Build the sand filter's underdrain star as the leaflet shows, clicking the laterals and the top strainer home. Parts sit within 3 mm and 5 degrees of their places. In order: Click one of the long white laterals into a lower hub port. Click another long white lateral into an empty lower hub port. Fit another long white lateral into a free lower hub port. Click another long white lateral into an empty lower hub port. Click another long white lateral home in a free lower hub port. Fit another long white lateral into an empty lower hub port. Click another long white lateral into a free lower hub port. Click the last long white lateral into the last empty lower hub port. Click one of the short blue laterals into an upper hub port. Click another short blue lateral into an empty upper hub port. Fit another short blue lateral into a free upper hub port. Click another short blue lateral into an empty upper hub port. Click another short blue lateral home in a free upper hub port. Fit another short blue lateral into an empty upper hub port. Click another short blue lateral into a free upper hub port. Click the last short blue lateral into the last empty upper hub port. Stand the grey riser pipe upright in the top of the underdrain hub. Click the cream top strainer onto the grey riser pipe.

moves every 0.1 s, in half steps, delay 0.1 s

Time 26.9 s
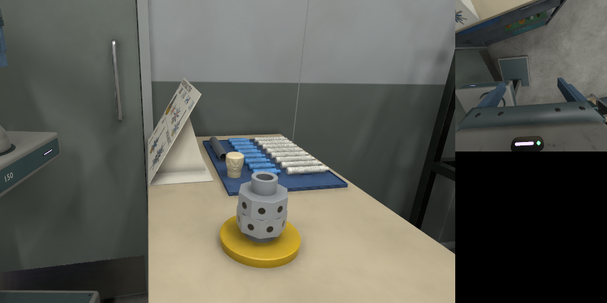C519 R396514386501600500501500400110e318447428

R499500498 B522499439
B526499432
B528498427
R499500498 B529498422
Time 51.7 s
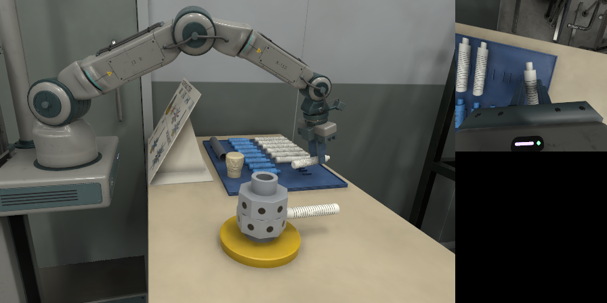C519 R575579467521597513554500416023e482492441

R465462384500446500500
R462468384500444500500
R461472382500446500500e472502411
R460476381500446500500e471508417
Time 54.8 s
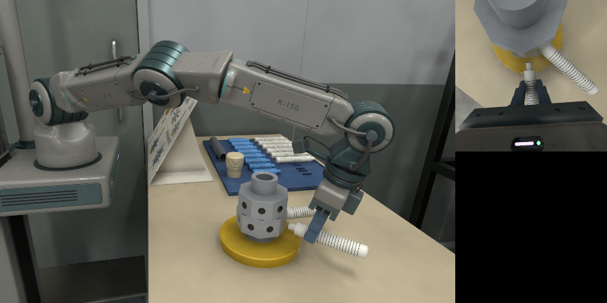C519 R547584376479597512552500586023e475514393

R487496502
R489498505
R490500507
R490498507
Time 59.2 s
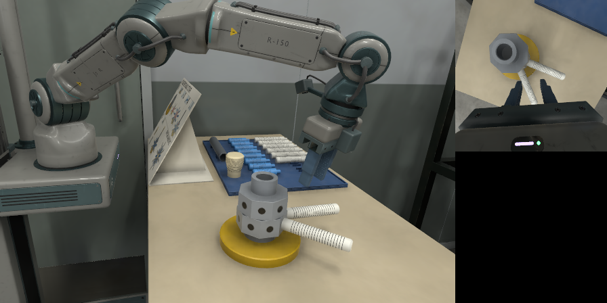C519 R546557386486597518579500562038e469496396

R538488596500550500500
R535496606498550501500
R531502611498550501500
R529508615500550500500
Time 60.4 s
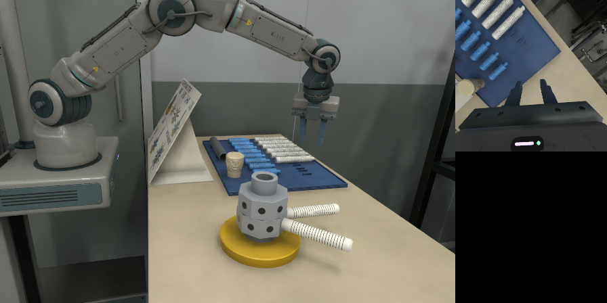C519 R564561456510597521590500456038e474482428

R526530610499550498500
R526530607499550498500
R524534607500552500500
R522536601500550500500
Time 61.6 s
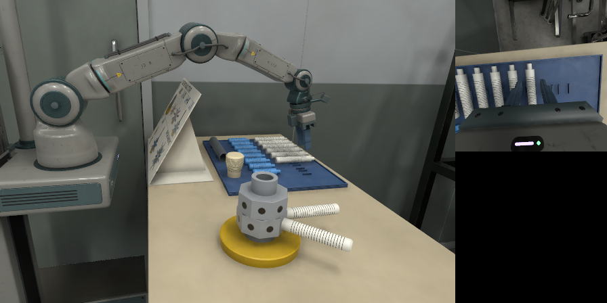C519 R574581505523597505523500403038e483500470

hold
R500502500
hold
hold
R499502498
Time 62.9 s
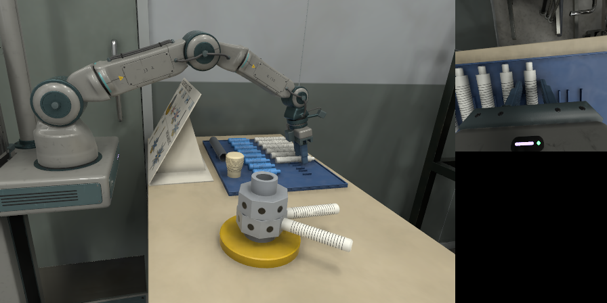C519 R574594506524597505523500403038e484504471

hold
R500500500
hold
R502498499
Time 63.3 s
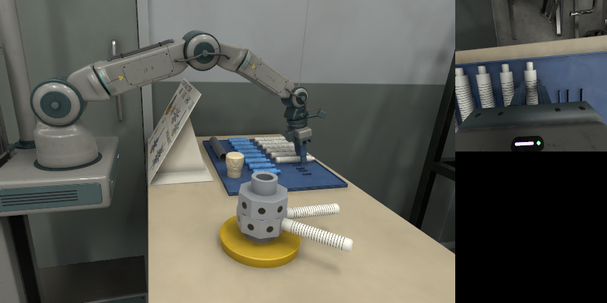C519 R574594506524597506523500403023e484504471

R502480499
R498462497500502500500
R487448482500506500500
R477444465500510500500
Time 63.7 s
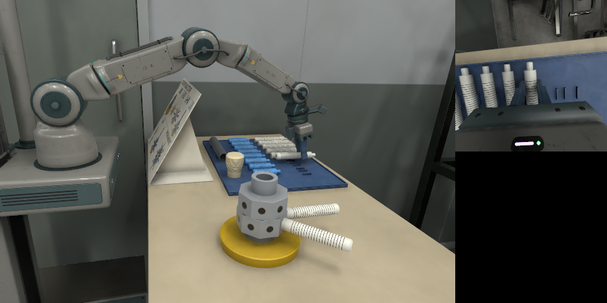C519 R573588505524597505522500402023e483502471

R461442440500512500500
R445442419500514500500
R436446406500518500500
R431456402500520503500
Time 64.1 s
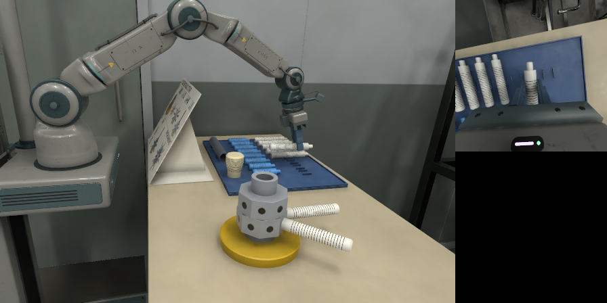C519 R566578493525597503514500401023e476485464

R426468403500520503500
R424476402498520501500
R419484403498520501500
R416494403501520502500
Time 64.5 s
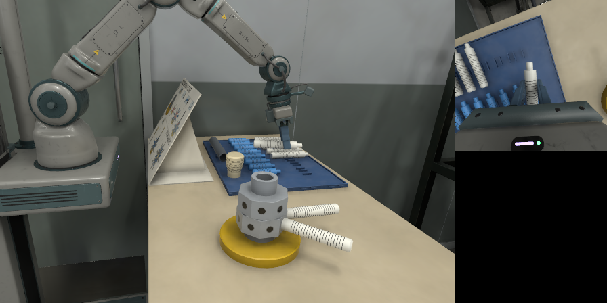C519 R549570469525597499497500400023e463468455

R416502405501522502500
R418508404498522501500
R417514407498522501500
R416520405500522500500
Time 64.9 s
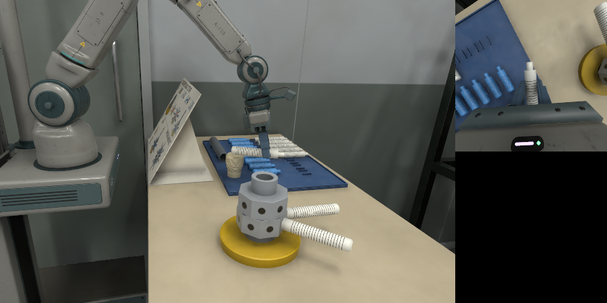C519 R532571449525597495482500402023e452458448

R416522405500522500500
R419524406500522500500
R420526407500522503500
R423528405500522503500
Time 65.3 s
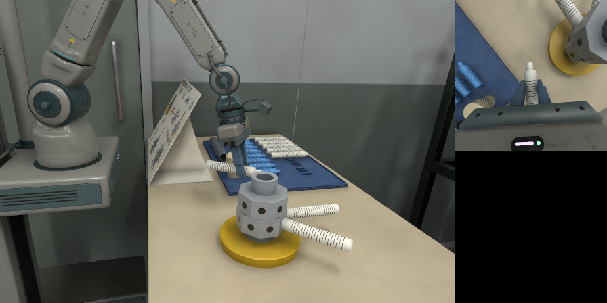C519 R514576428524597492466500406023e444454442

R433528412500522500500
R443526423500520500500
R461520437500516500500
R481516450500512500500
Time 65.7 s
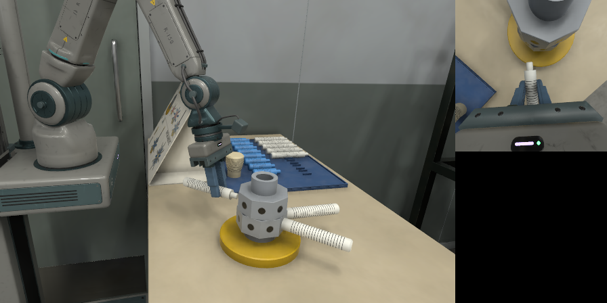C519 R501582409522597489452500412023e442453435

R498512470
R508508484498502501500
R510502493
hold
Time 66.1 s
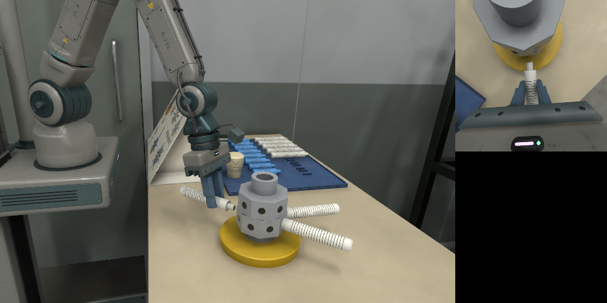C519 R501584403521597487448500415023e443455431

R502500499
hold
hold
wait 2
R503500500
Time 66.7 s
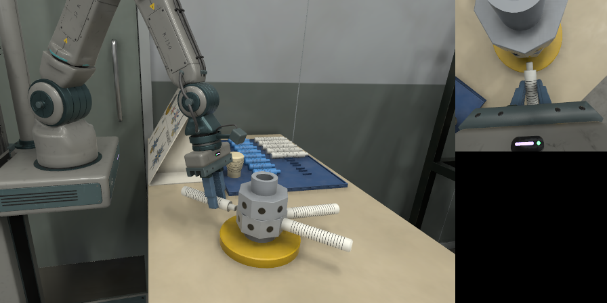C519 R502584403521597487448500414023e444455431

R507500500500498500500
R510500497
R511498495500498500500
R511498495
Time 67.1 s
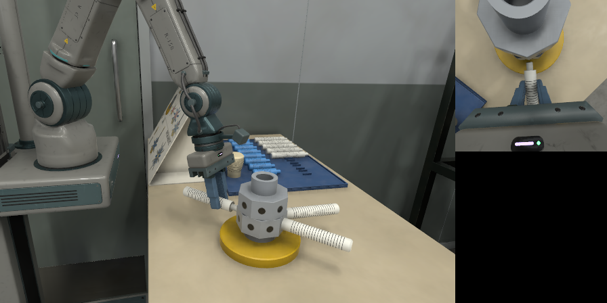C519 R503584403521597487449500414023e445456430

R508500494
R508500494
R511500495
R512500493
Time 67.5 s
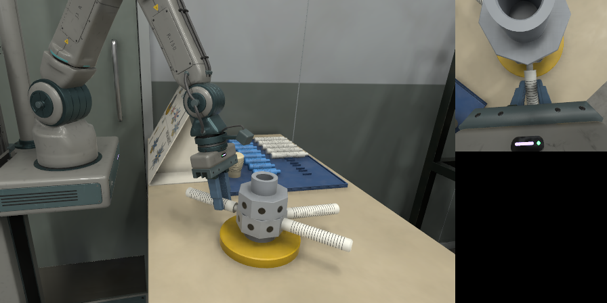C519 R505584402521597487449500414023e446456430

R511500495
R509500496
R511500495
R511500495
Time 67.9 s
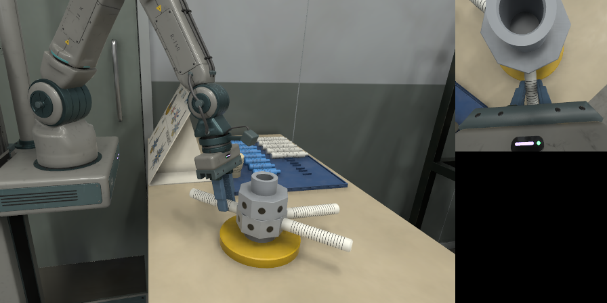C519 R507584400521597487449500414023e447457429

R512500493
R517500490
R521500487
R502502499500500500500
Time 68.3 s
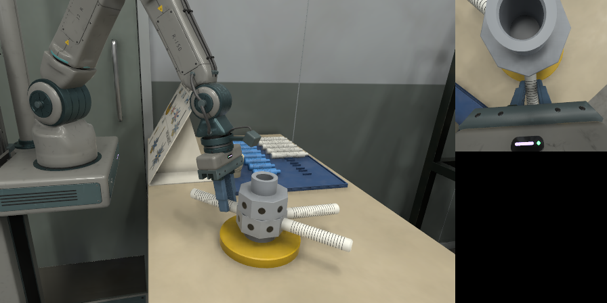C519 R508584400520597488449499414023e448458428

R503500500500500497500
hold
hold
hold
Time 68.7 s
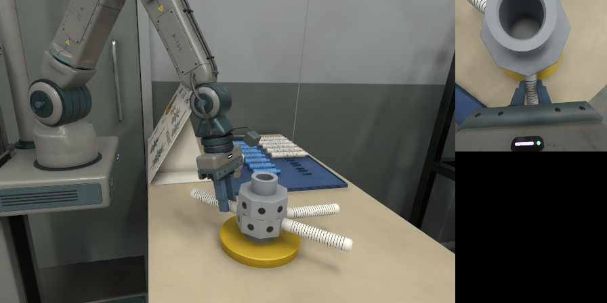C519 R508584400520597488449499414023e448457429

hold
R500500500500498497500
R497500502
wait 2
R498500501500500500500
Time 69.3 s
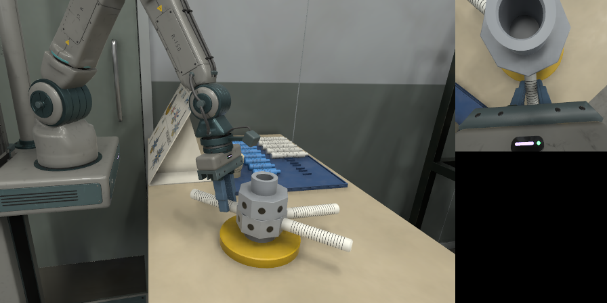C519 R508584400521597488449500414023e447457428

hold
hold
hold
R500500500
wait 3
R500500500500500500515
hold
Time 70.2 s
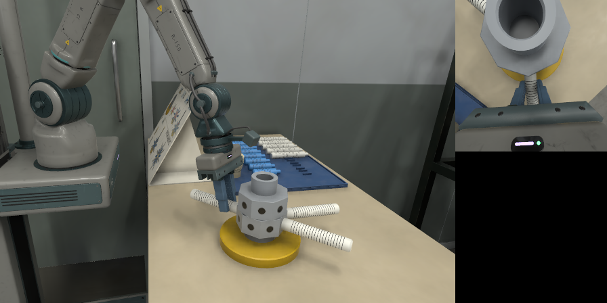C519 R508584400521597488449500414023e447457428

hold
R498486501
R497466502
R498456511500498500500
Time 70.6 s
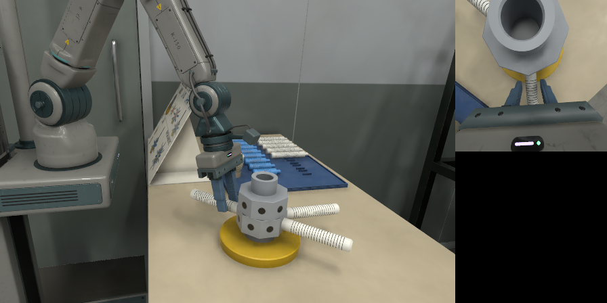C519 R507582400521597488449500414038e446457429

R505458521499496498500
R517464544499492498500
R529466573499488498500
R539470598499486498500
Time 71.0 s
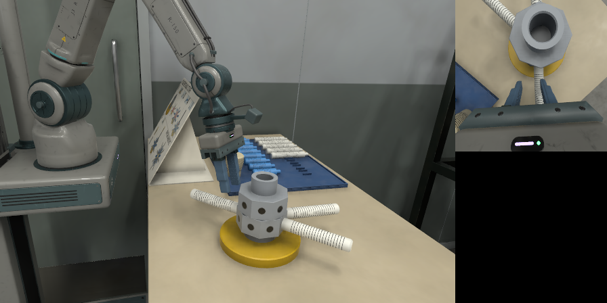C519 R509573407522597488453500412038e441453433

R547478609499484498500
R554484611499482498500
R561490611500480497500
R567494609500480497500
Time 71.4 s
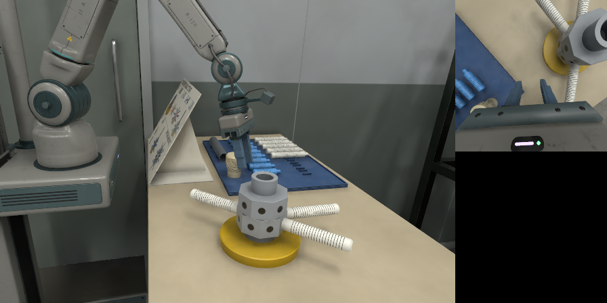C519 R519569431525596490464500407038e441452443

R571498607500480497500
R572502606500478497500
R571502607499478496500
R569504608499478496500
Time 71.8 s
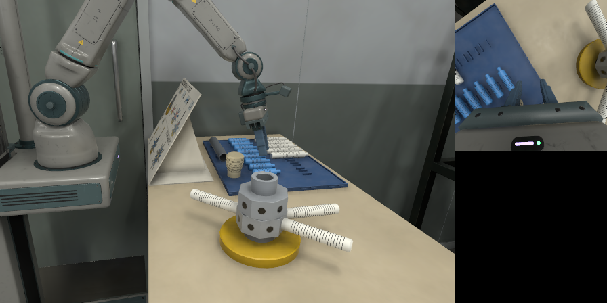C519 R534568454528596494479500402038e448457451

R566506610499478496500
R566508608500478497500
R567508609500478497500
R566512610500480497500
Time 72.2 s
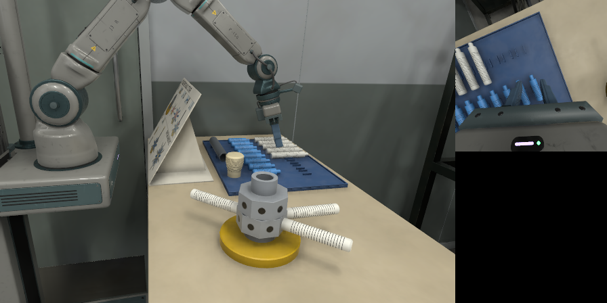C519 R548570478530595498495500400038e458464459

R566514610499480496500
R565516609501478494500
R564518604502478496500
R557520592500480497500
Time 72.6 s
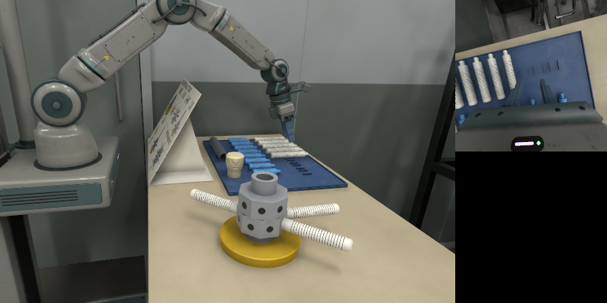C519 R561573502532595503511500401038e468477469

R548524579500484497500
R533526555502488496500
R519528533502490496500
R509526516
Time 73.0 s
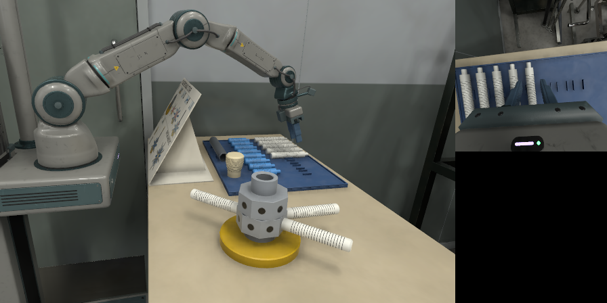C519 R569578517533594507521500402038e476491476

R504524505
R502518499500500500500
R500508497
R499502498
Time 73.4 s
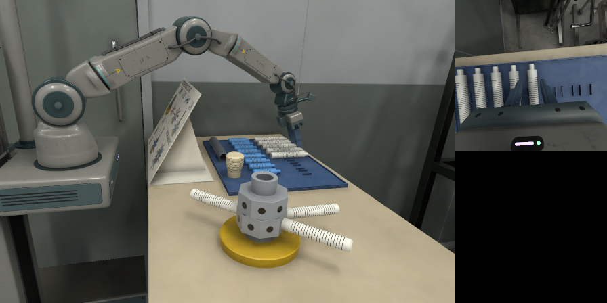C519 R570582518534594508523500403038e478495477

hold
hold
R502502499
R503518498
R505534496500502500500
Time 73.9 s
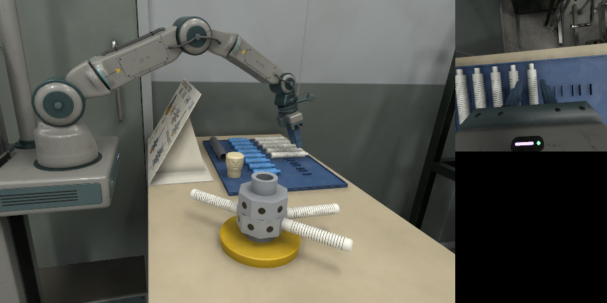C519 R570583518534594508523500403038e478495477

R502542496
R499540498
R500530500
R500522500500500500462
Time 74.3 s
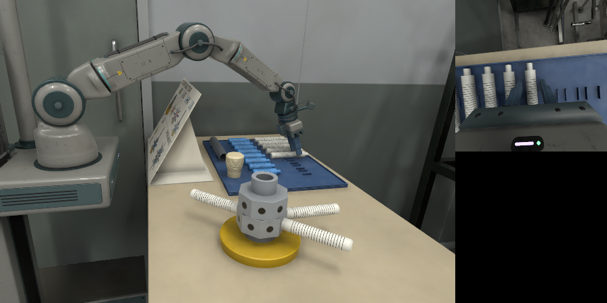C519 R571591518534594507522500402038e479499478

hold
hold
hold
R500498500
R500484500
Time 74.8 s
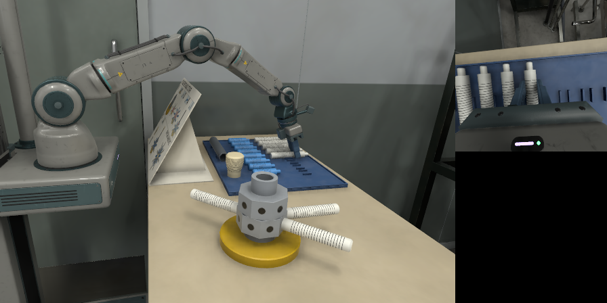C519 R571593518534594507522500402023e480501478

R500466497
R499456481500494500500
R496456461501490502500
R494454430501484502500
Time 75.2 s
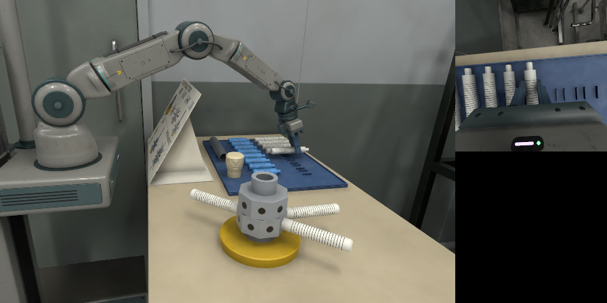C519 R571588516534594508524500403023e479497476

R492452404500480500500
R489454389500476500500e488446399
R487458383501476502500
R487460381501476502500
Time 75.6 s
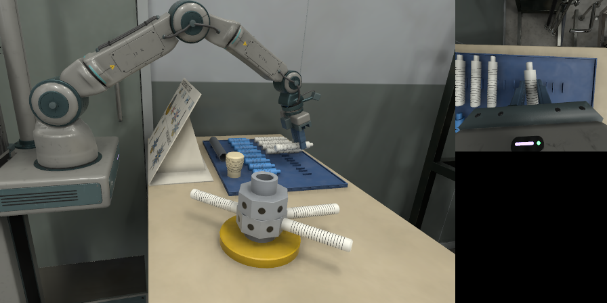C519 R569578498532594513537500407023e477486460

R487462381500476500500
R487466381500474500500
R484472380501474502500
R483474379501474502500
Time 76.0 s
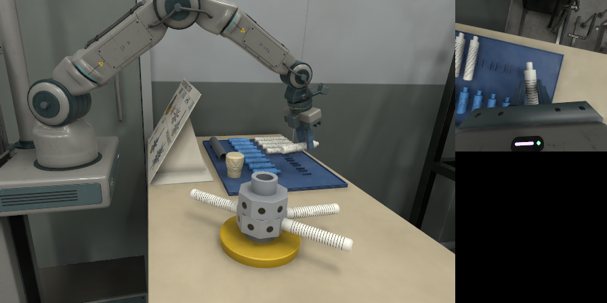C519 R567570472529594518553499415023e473479439

R482476377500474500500
R482478377500474500500
R482480377500474500500
R480480378500474500500
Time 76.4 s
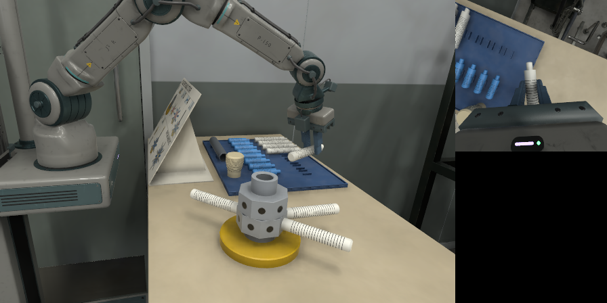C519 R564565445525594523569500427023e468478420

R480482378500472500500
R480482378500472500500
R479484377500472500500
R476488376500472500500
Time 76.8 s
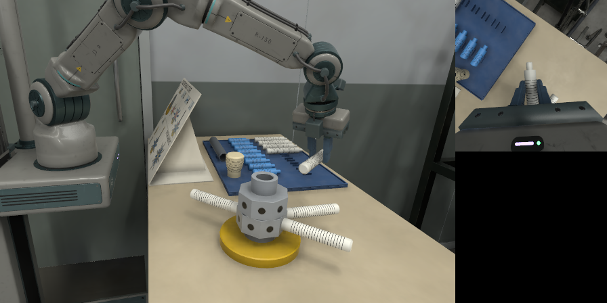C519 R560561419520594528582500443023e464481405

R475492377500472500500
R470502378500470500500
R464512383500468500500
R454528390500464500500
